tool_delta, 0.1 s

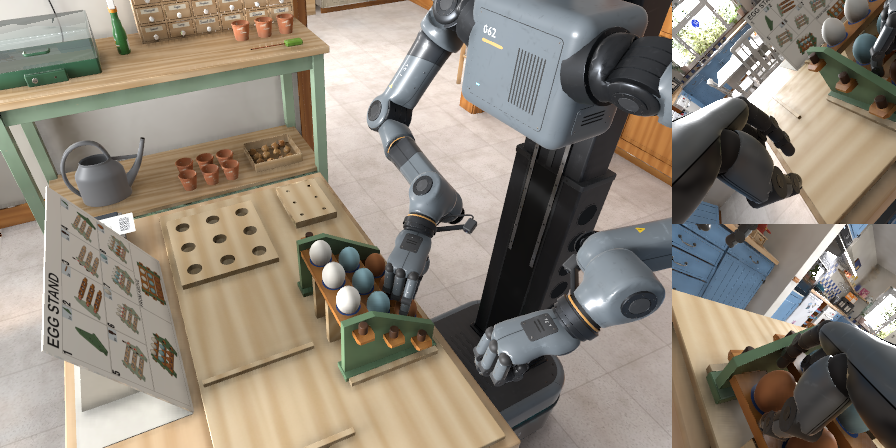R 117 730 646, -15 94 -30, -43 -34 -84, 35, tips 17 11 123, 27 82 125, 6 45 69, -13 41 62. L 231 658 446, -13 99 -3, 98 13 14, 10, tips 17 -27 123, 25 -64 125, 6 -44 75, -13 -40 66. Base. Camera 812, -1 63 77, 100 2 0

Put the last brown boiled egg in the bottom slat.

R500502495500500500501t500499500i500501500m500499505r500500504 L500500500500500500499t500500500i500499500m500500500r500500500
